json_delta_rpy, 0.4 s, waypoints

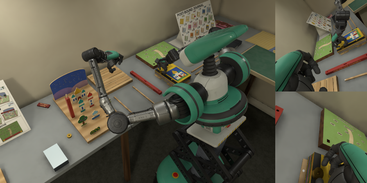R 490 -79 41, 0 0 -100, 95 -31 0, 14, tips 16 26 107, 18 67 108, 6 43 65, -9 40 58, -21 40 52. L 481 287 261, 6 -26 -96, -23 94 -26, 17, tips 17 -24 106, 17 -69 108, 7 -43 74, -10 -40 66, -21 -39 59. Base. Camera -327 832 992, 56 -47 -68, -65 -76 0

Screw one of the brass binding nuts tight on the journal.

{"right": {"position": {"x": -0.2, "y": -0.5, "z": 13.0}, "rotation": {"roll": -0.1, "pitch": -0.1, "yaw": 0.1}, "grip": 0.20, "thumb": {"thumb_x": 1.0, "thumb_y": -3.9, "thumb_z": 0.0}, "index": {"index_x": -1.0, "index_y": 3.6, "index_z": 0.0}, "middle": {"middle_x": 0.0, "middle_y": -0.2, "middle_z": 9.1}, "ring": {"ring_x": -0.7, "ring_y": -1.4, "ring_z": 5.3}, "little": {"little_x": 0.0, "little_y": -1.0, "little_z": 5.0}}, "left": {"position": {"x": -0.2, "y": 0.1, "z": -0.1}, "thumb": {"thumb_x": 0.0, "thumb_y": 0.0, "thumb_z": 0.5}, "index": {"index_x": 0.2, "index_y": -0.3, "index_z": 0.3}, "middle": {"middle_x": 0.0, "middle_y": -0.3, "middle_z": -0.7}, "ring": {"ring_x": 0.0, "ring_y": 0.0, "ring_z": 0.2}, "little": {"little_x": -0.5, "little_y": 0.0, "little_z": -0.7}}, "base": {"forward": -0.1, "left": 0.0, "turn_left": 0.0}}
